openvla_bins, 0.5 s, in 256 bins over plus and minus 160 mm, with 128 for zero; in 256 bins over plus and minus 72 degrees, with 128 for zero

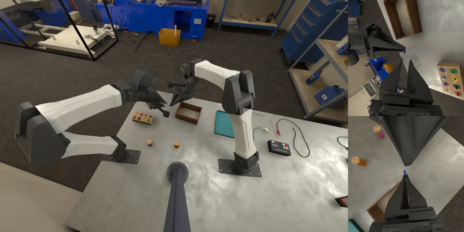R -12 -64 669, -51 69 51, -61 -71 36, 4. L -50 -62 639, 41 -3 91, -66 68 32, 18. Camera 633, 0 -56 -83

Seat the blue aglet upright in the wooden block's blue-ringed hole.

123 122 134 119 135 138 0 128 128 128 128 128 128 60
